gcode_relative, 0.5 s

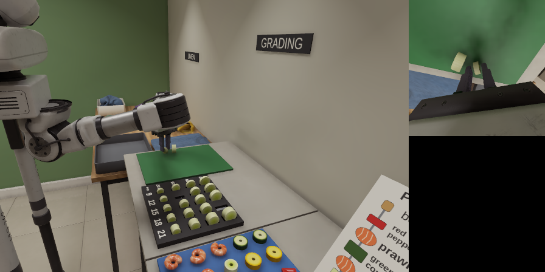R 622 239 39, 0 0 -100, -88 -48 0, 22. Base. Camera 408 -770 492, 35 87 -36, 93 -36 3

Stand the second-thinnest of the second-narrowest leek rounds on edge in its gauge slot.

G91 G1 X-0.2 Y-0.1 Z1.5 A0.0 B0.0 C0.0 S9.4
